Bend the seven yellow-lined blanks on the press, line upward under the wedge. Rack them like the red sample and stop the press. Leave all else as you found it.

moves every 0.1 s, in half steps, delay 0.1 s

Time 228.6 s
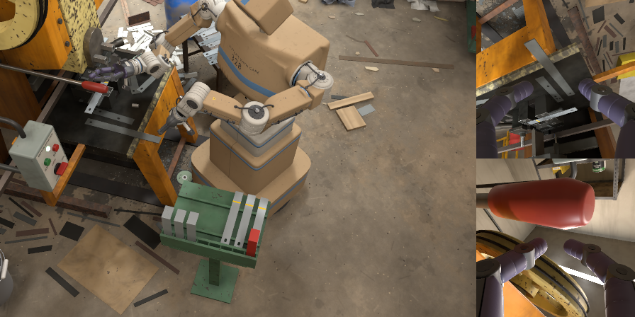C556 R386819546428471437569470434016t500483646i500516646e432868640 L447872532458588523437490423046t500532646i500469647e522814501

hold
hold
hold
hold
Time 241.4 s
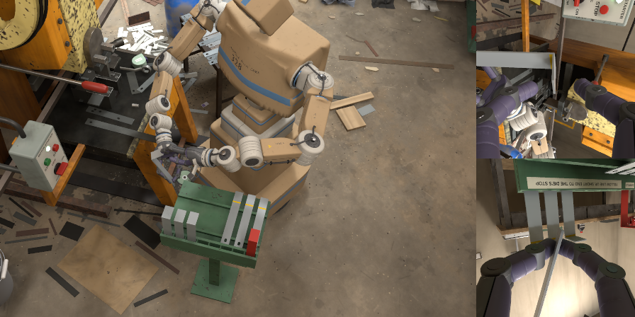C556 R454882480523524406597488521000t500494645i500507646e440859603 L455834474415542533455411498036t500527646i500474646e564812472

hold
hold
hold
hold
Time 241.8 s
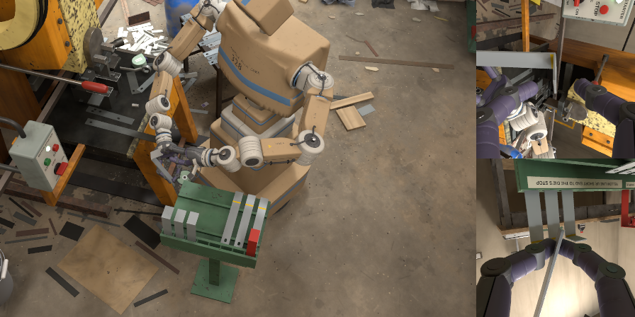C556 R454882480523524406597488520000t500494645i500507646e440859603 L455834474415542533455411498036t500527646i500474646e564812472

hold
hold
hold
hold
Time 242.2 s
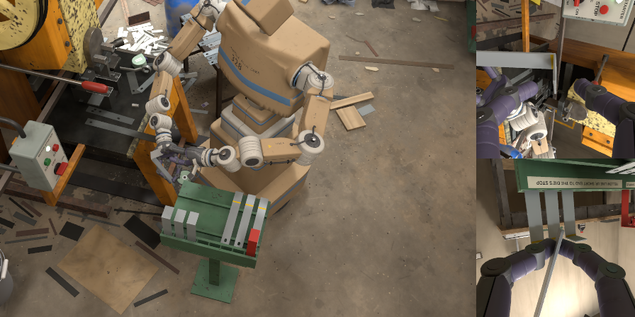C556 R454882480523524406597488520000t500494645i500507646e440859603 L455834474415542533455411498036t500527646i500474646e564812472

hold
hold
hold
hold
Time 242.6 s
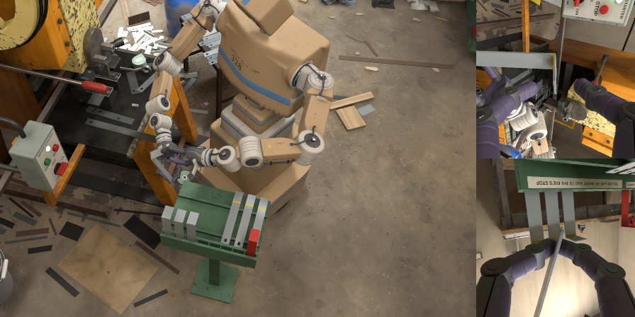C556 R454882480523524406597488520000t500494645i500507646e440859603 L455834474415542533455411498036t500527646i500474646e564812472

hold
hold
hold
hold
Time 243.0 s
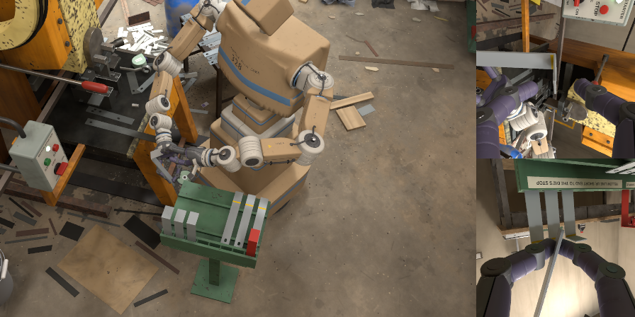C556 R454882480523524406597488520000t500494645i500507646e440859603 L455834474415542533455411498036t500527646i500474646e564812472

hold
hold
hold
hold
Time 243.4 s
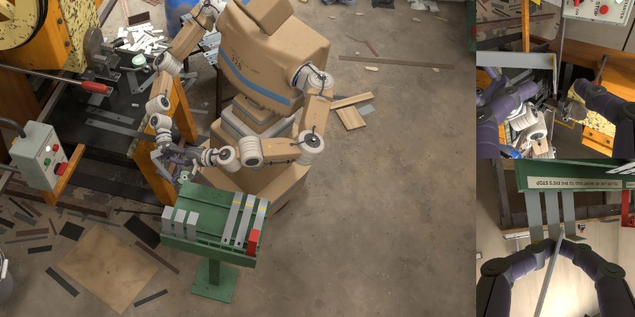C556 R454882480523524406597488520000t500494645i500507646e440859603 L455834474415542533455411498036t500527646i500474646e564812472

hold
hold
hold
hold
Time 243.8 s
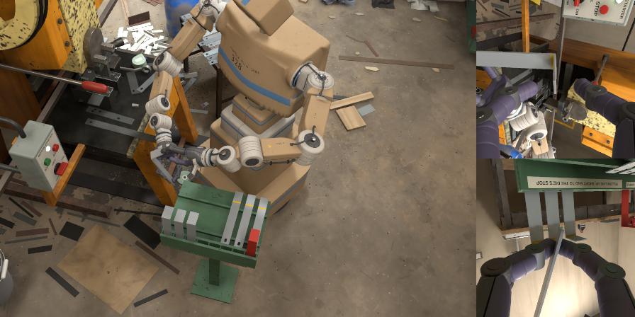C556 R454882480523524406597488520000t500494645i500507646e440859603 L455834474415542533455411498036t500527646i500474646e564812472

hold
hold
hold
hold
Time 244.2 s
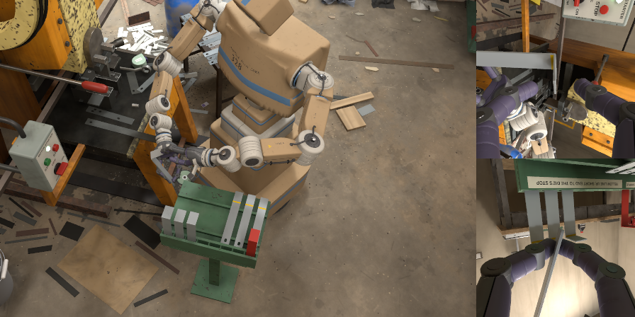C556 R454882480523524406597488520000t500494645i500507646e440859603 L455834474415542533455411498036t500527646i500474646e564812472

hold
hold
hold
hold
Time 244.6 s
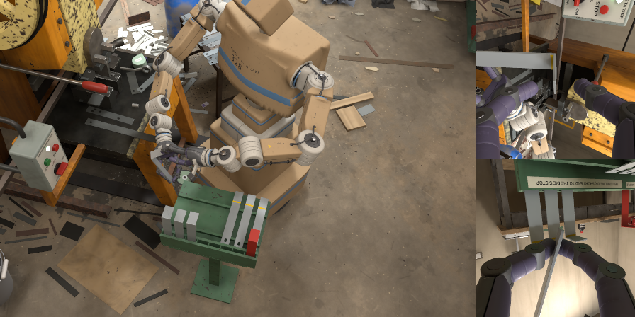C556 R454882480523524406597488520000t500494645i500507646e440859603 L455834474415542533455411498036t500527646i500474646e564812472

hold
L486510505502502502500t500495500i500504500
L475516512502504502500
L463522517502504504500t500495500i500504500
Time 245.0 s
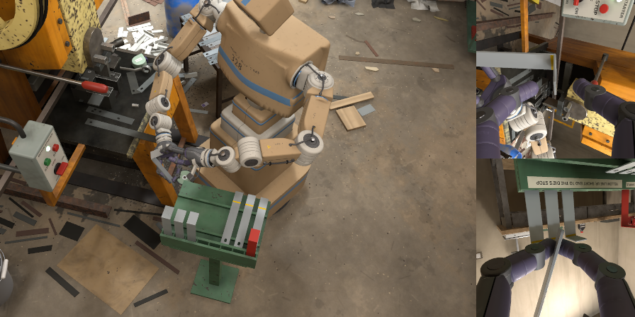C556 R454882480523524406597488520000t500494645i500507646e440859603 L454835475415541534456410498032t500524646i500476646e564813472

Rt500527483i500461471 L459524519500504506500t500495500i500504500
L461522517500504504500t500495500i500504500
L467516513t500495500i500504500
L475512510t500495500i500504500
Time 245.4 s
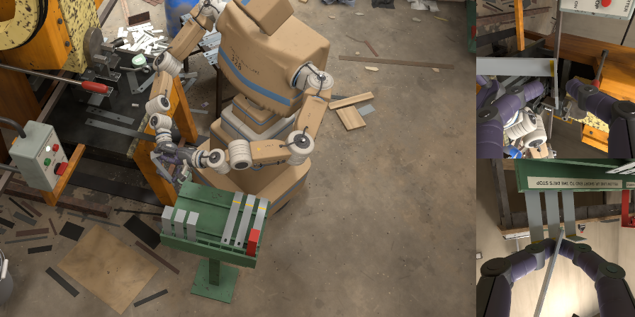C556 R454882480523524406597488520000t500493645i500506646e440859603 L447839479415538537458409498021t500518646i500481646e557816474

L484510505t500495500i500504500
Lt500495500i500504500
Lt500495500i500504500
Lt500495500i500504500
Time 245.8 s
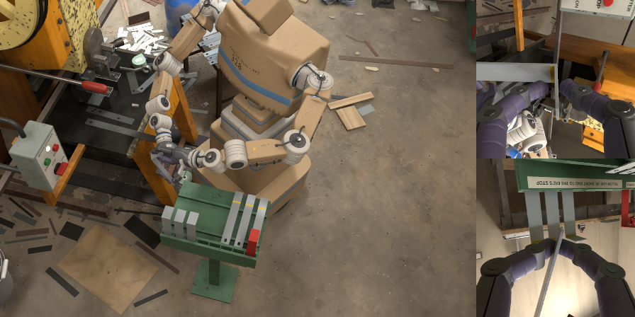C556 R454882480523524406597488520000t500493645i500506646e440859603 L444840480415539537458409498010t500512646i500485646e554816475

L496502500t500495500i500504500
Lt500500499i500504501
Lt500501499i500504500
Li500505500
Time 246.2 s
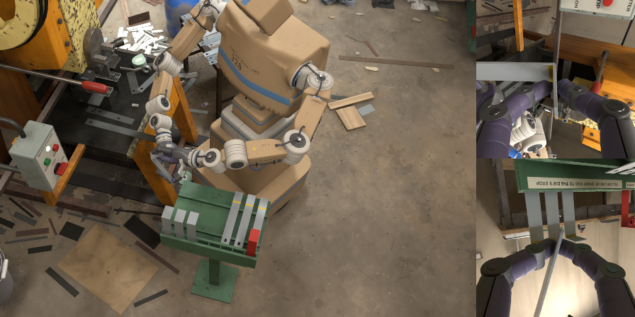C556 R454882480523524406597488520000t500493645i500506646e440859603 L444840480415538536458409498003t500509646i500489647e554816475

Li500506500
Lt500497499i500504498
Lt500486494i500519490
Lt500476487i500532478
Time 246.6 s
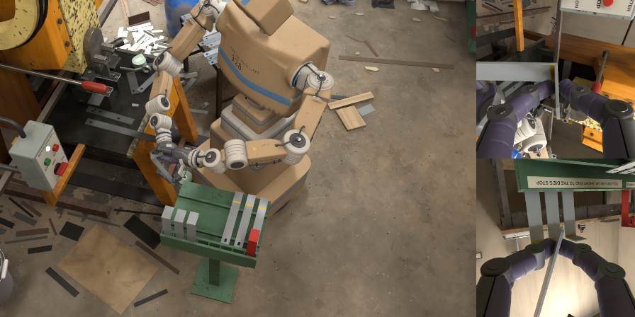C556 R454882480523523406597488520000t500493645i500506646e440859603 L444840480415539536458409498001t500510646i500493647e554816475

Lt500472482i500538471
hold
Lt500473483i500538471
hold
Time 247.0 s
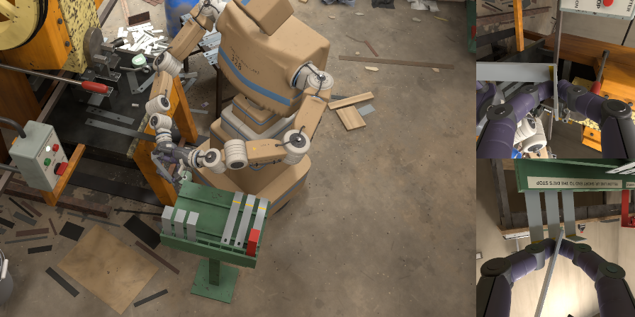C556 R454882480523524406597488520000t500493645i500506646e440859603 L444840480415539536458409498000t500507645i500494645e554816475

hold
hold
hold
hold
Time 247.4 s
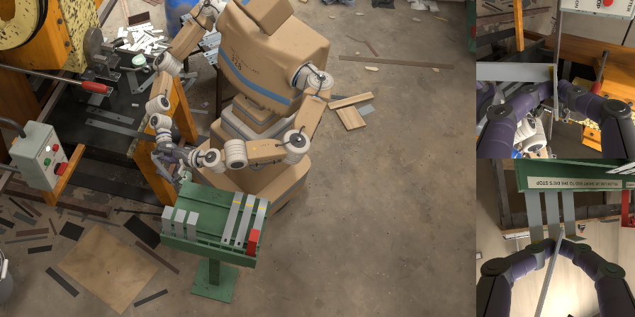C556 R454882480523524406597488520000t500493645i500506646e440859603 L444840480415539536458409498000t500507645i500494645e554816475

hold
hold
Rt500526484i500463472
R498502502t500513493i500480489
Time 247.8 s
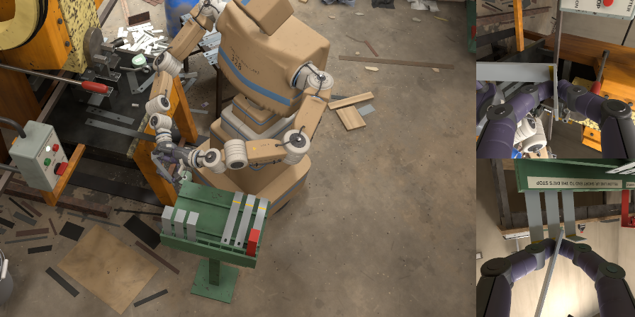C556 R454882480523524406597488520000t500493645i500506646e440859603 L444840480415539536458409498000t500507645i500494645e554816475

Rt500499500i500500501
Rt500498500i500502500
R496502502t500496500i500504500
R496502506t500489500i500512499 L498498498500498500500
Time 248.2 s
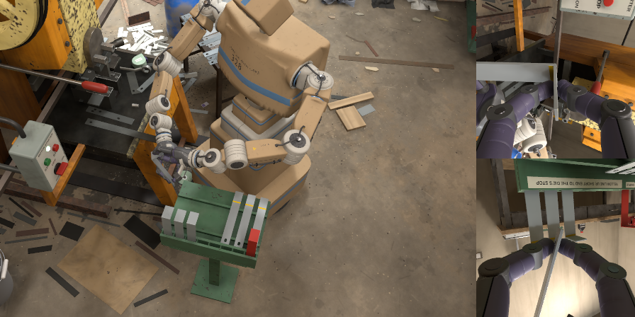C556 R454882480523523406597488520002t500491645i500509647e440859603 L444840480415539536458409498000t500507645i500494646e554816475

R495500514t500477500i500522500 L500494496500494500500
R490498527502502500500t500482500i500518500 L509494493498490502500
R485498539502504502500t500491500i500511500 L519498488496484504500
R478500554504508504500 L531498482494476506500
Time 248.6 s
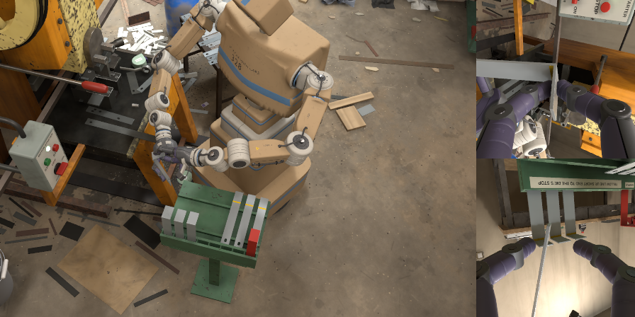C556 R453881483522524405597488520037t500472646i500526646e438860607 L445839479414538533458409497000t500507644i500494646e557817474

R473500562505514508500 L538500477494472506500
R467504569507520511500 L546504474495468508500
R463508567509524513500e484508549 L552512474493464509500
R461514563511528515500 L554516474493462509500
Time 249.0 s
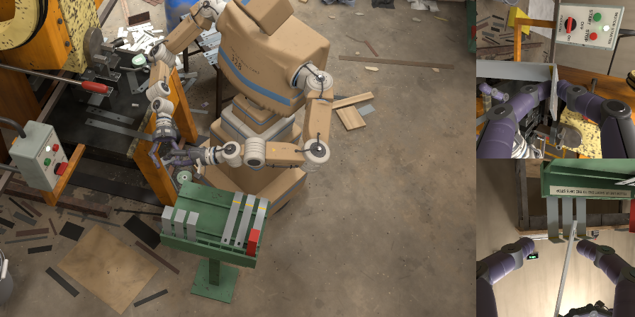C556 R446881498508530405600494507042t500470646i500529646e433864620 L455839473406534510465406493000t500506644i500494646e571822471

R459516559513530517500 L554516472493462509500
R460518555514532519500 L554516472493464509500
R458518554514532521500 L554516472493462507500
R460520553514532519500 L554516472493462507500
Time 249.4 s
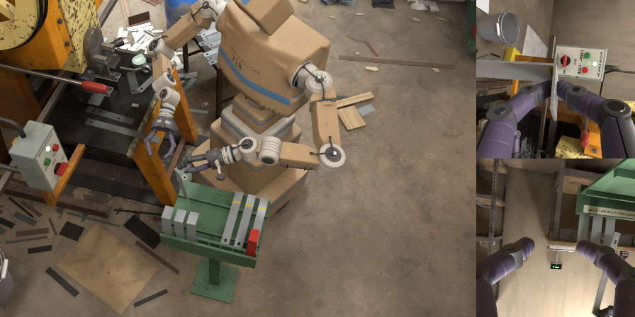C556 R438884510483538409599508485042t500470646i500529646e431865630 L468842466406527482474404490000t500506644i500494646e585827471

R458520555514532519500 L552516472493462509500
R460518553512532519500 L552518472493462509500
R462518549511532517500 L550516470493462509500
R465518541511526515500 L545516462493464509500e533528513
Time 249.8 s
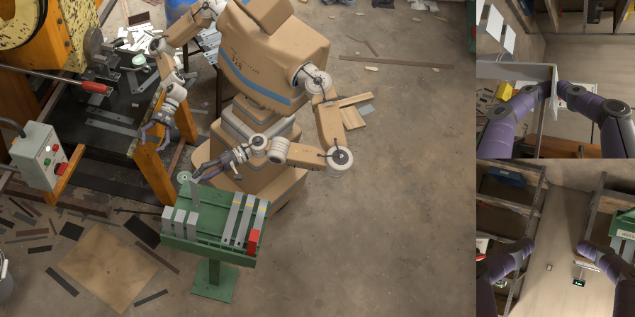C556 R429887522458542419591524465042t500470646i500529646e432867635 L480845459413520455483402489000t500506644i500494646e593832472

R470514530509520511500 L539516455493466509500
R476510520505514510500 L530516445493470507500
R481508512502510506500 L519518436494474504500
L503516432496482504500
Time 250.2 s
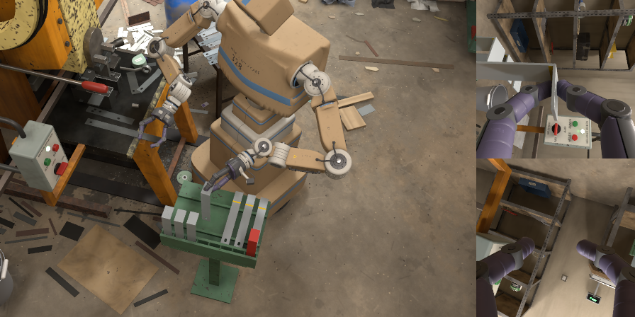C556 R425890529446542428584532456042t500470646i500529646e431866633 L488848451423514437490401490000t500506644i500494646e595839474

L491512433496488502500
L485510443
L484506453
L488504471
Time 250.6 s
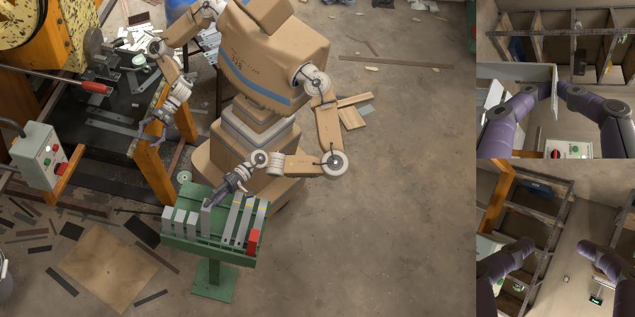C556 R424890529444542429583533454042t500470646i500529646e431865631 L488850436429511430493401491000t500506644i500494646e593840474

L491502483
hold
L496502498
hold
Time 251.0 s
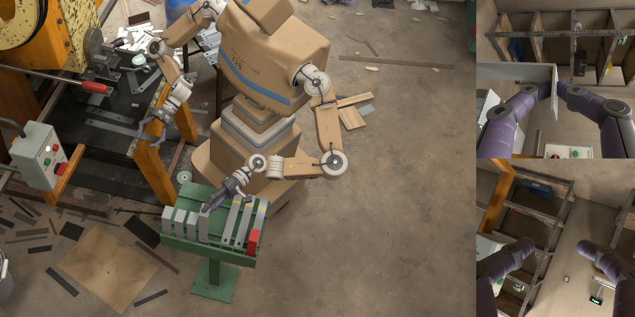C556 R424890529444542429583533454042t500470646i500529646e431865631 L487850432429511430493401491000t500506644i500494646e592840474

hold
hold
R492502499
hold
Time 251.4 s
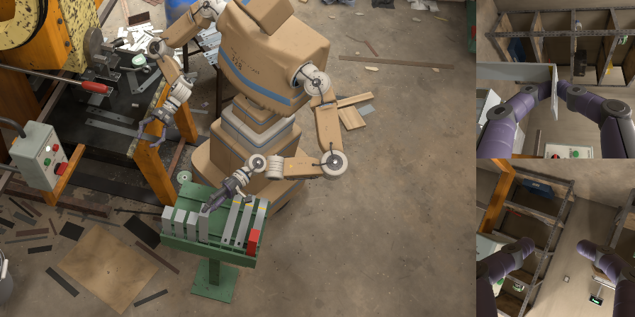C556 R424890529444542429583533454042t500470646i500529646e431865631 L487851432429511430493401491000t500506644i500494646e592840474

R492502499
hold
hold
hold
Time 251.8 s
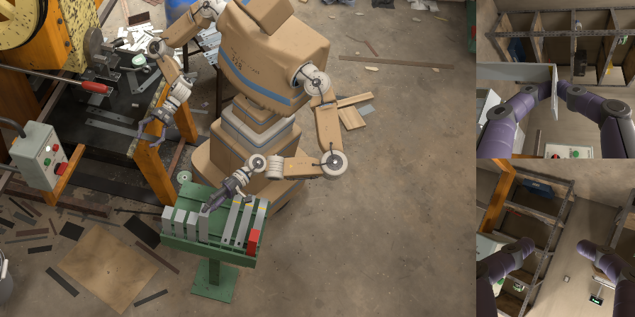C556 R424889529444542429582533454042t500470646i500529646e431865631 L487851432429511430493401491000t500506644i500494646e592840474

hold
hold
hold
hold
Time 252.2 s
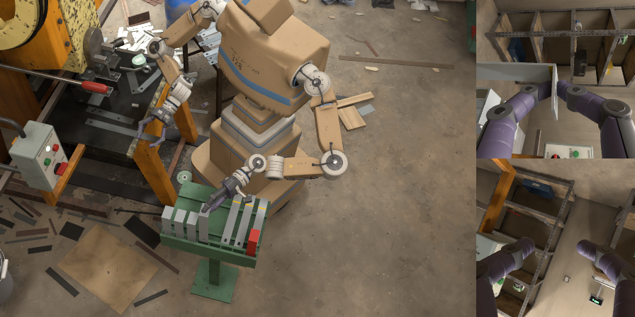C556 R424890529444542429583533454042t500470646i500529646e431865631 L487851432429511430493401491000t500506644i500494646e592840474

hold
hold
hold
hold
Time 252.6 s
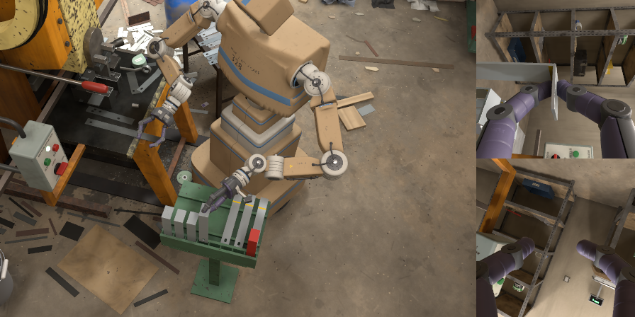C556 R424889529444542429583533454042t500470646i500529646e431865631 L487851432429511430493401491000t500506644i500494646e592840474

L496502500502500500500
hold
L494502500502502500500
L494504500504502500500
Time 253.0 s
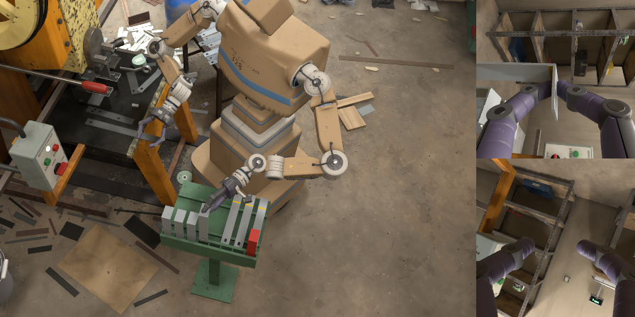C556 R424889529444542429583533454042t500470646i500529646e431865631 L486851432429512430493401490000t500506644i500494646e592840474

L496506500
L496510500
L496520500
L496530502
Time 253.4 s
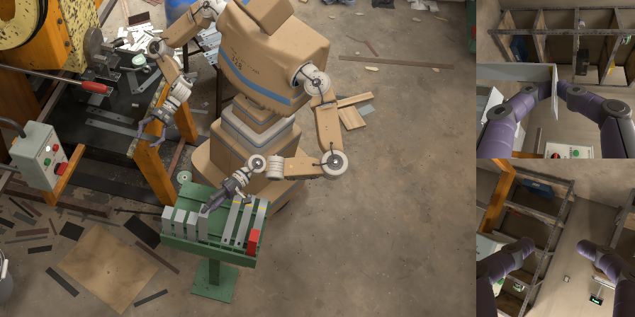C556 R424889529444542429583533454042t500470646i500529646e431865631 L486852432429513431492401489000t500507644i500494646e592840474

L496538502
L498546500
L498554500
L498562502
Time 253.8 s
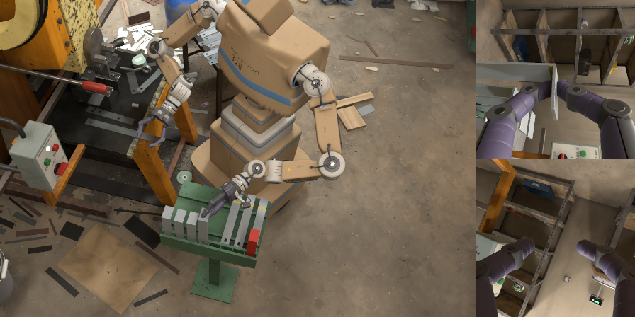C556 R424889529444542429583533454042t500470646i500529646e431865631 L486861432429513431492401489000t500507644i500494646e591843475

L496556504
L498546502
L498534502
L498520502
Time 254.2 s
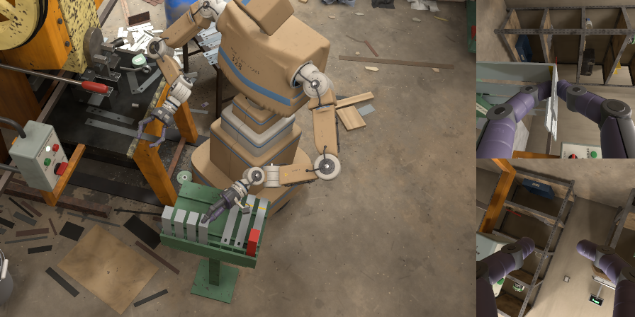C556 R424889529444542429583533454042t500470646i500529646e431865631 L486871432429513431492401489000t500506644i500494646e590849477

L496508502
hold
hold
hold
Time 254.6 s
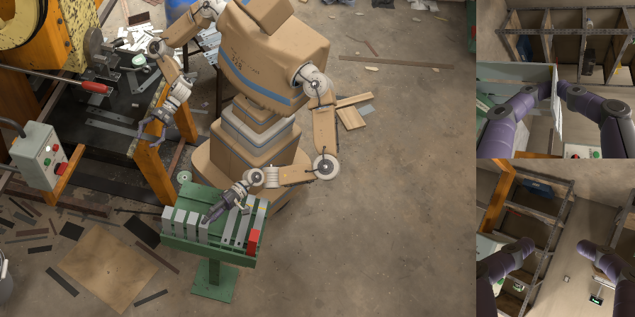C556 R424889529444542429583533454042t500470646i500529646e431865631 L486873432429513431492401489000t500506644i500494646e589850478

hold
hold
hold
L498500502
